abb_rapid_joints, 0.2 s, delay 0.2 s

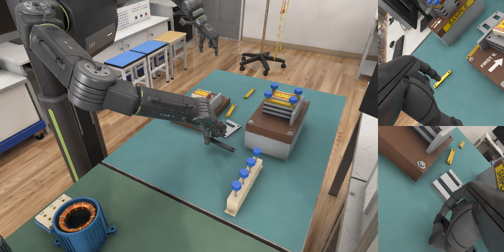R joints 73 35 -103 72 117 -36 -56, 558 -123 24, 0 0 -100, 29 96 0, 5, tips 14 26 90, 15 50 92, 5 37 54, -8 34 49, -18 34 44. L joints 104 82 -117 125 65 -44 31, 453 290 182, 0 0 -100, -93 38 0, 46, tips 12 1 104, 13 -79 105, 5 -37 62, -9 -34 55, -18 -33 50. Torso joints 741. Base. Camera 708 -842 617, -25 77 -58, 96 28 -3
T_ROB_R: MoveAbsJ [72.6,35.3,-103.2,72.0,116.5,-36.3,-56.0], vmax, fine, tool0;
T_ROB_R: g_MoveTo 4.6;
T_ROB_R: Set_thumb [14.5,26.3,90.5];
T_ROB_R: Set_index [15.4,50.4,91.6];
T_ROB_R: Set_middle [5.3,36.6,54.3];
T_ROB_R: Set_ring [-8.2,33.8,49.0];
T_ROB_R: Set_little [-18.2,34.1,43.6];
T_ROB_L: MoveAbsJ [104.0,82.3,-117.4,125.3,65.2,-44.1,30.6], vmax, fine, tool0;
T_ROB_L: g_MoveTo 46.4;
T_ROB_L: Set_thumb [12.5,1.0,104.2];
T_ROB_L: Set_index [12.7,-79.1,105.2];
T_ROB_L: Set_middle [5.4,-36.8,62.5];
T_ROB_L: Set_ring [-8.6,-34.4,55.0];
T_ROB_L: Set_little [-18.2,-32.8,50.0];
Set_torso [740.7];
Set_base [0.0,0.0,0.0];

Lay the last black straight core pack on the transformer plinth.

T_ROB_R: MoveAbsJ [87.9,29.3,-117.4,89.5,101.8,-27.8,-23.5], vmax, fine, tool0;
T_ROB_R: g_MoveTo 0.0;
T_ROB_R: Set_thumb [16.6,44.4,79.7];
T_ROB_R: Set_index [18.8,33.2,80.1];
T_ROB_R: Set_middle [5.3,37.6,53.1];
T_ROB_R: Set_ring [-8.2,35.0,47.7];
T_ROB_R: Set_little [-18.1,34.9,42.7];
T_ROB_L: g_MoveTo 46.3;
T_ROB_L: Set_thumb [12.8,1.7,104.2];
T_ROB_L: Set_index [12.8,-79.0,105.3];
T_ROB_L: Set_middle [5.4,-37.0,62.0];
T_ROB_L: Set_ring [-8.7,-34.3,54.5];
T_ROB_L: Set_little [-17.9,-32.9,50.1];
Set_base [0.2,-0.1,0.0];
